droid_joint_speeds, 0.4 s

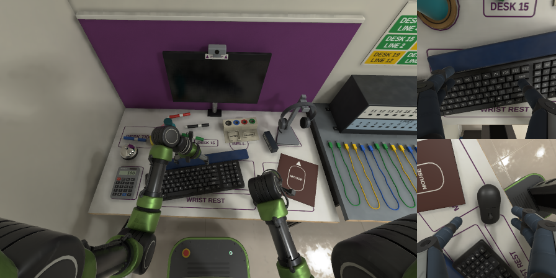R joints -17 -26 134 -35 -84 -144, 322 -236 845, -9 -18 -98, -89 45 0, 87, tips 0 -52 145, 12 51 146, -12 51 147. L joints -11 2 109 40 -98 102, 475 69 838, 12 -1 -99, -12 -99 -1, 112, tips 0 66 145, 12 -64 147, -12 -64 146. Torso joints 605. Base. Head 0 57. Camera 99 -5 1597, 54 0 -84, 0 -100 0

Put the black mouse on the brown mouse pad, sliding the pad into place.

[0.01, -0.01, 0.01, 0.00, 0.01, 0.00, 0.31, 0.000, 0.000, 0.000, 0.000, 0.000, 0.000, 0.000, 0.000, 0.000, -0.01, 0.00, 0.01, 0.00, 0.00, 0.01, 0.10, 0.000, 0.000, 0.000, 0.000, 0.000, 0.000, 0.000, 0.000, 0.000, 0.000, -0.020, -0.018, -0.085, 0.00, 0.00]
